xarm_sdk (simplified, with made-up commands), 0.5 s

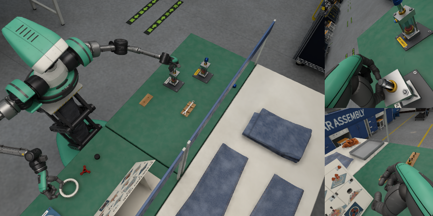R 532 -442 272, 69 27 -67, 35 -94 -1, 6, tips 17 32 106, 18 62 108, 7 43 74, -9 40 66, -22 39 59. L 474 636 129, 0 0 -100, 3 -100 0, 0, tips 16 -35 106, 20 -54 108, 7 -43 69, -10 -40 61, -21 -39 56. Base. Camera 1123 -468 1574, -30 45 -84, 82 57 2
right.set_servo_cartesian([531.8, -442.5, 271.9, -178.8, -48.0, 19.6])
right.set_gripper_position(56)
right.move_thumb(16.8, 31.6, 105.9)
right.move_index(17.8, 62.4, 108.0)
right.move_middle(6.7, 43.4, 74.1)
right.move_ring(-9.5, 40.3, 65.6)
right.move_little(-21.6, 39.3, 59.1)
left.set_servo_cartesian([474.3, 636.2, 128.8, -179.8, -0.1, 1.6])
left.set_gripper_position(0)
left.move_thumb(16.0, -34.6, 106.1)
left.move_index(20.3, -54.4, 108.3)
left.move_middle(6.5, -43.3, 68.9)
left.move_ring(-10.1, -39.9, 61.1)
left.move_little(-20.9, -39.5, 55.9)
base.move(0.0, 0.0, 0.0)

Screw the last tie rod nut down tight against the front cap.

right.set_servo_cartesian([532.4, -441.9, 271.7, -178.8, -48.0, 19.6])
right.move_thumb(16.9, 31.5, 105.9)
right.move_index(17.6, 62.6, 108.3)
right.move_middle(6.7, 43.5, 74.3)
right.move_ring(-9.5, 40.4, 65.2)
right.move_little(-21.4, 39.3, 58.4)
left.set_servo_cartesian([477.7, 637.6, 125.5, -180.4, 0.0, -42.9])
left.move_thumb(19.5, -42.0, 102.7)
left.move_index(20.7, -46.1, 103.7)
left.move_middle(6.5, -43.3, 64.1)
left.move_ring(-10.0, -41.4, 56.9)
left.move_little(-21.1, -40.0, 52.6)
base.move(0.0, -0.1, 0.0)
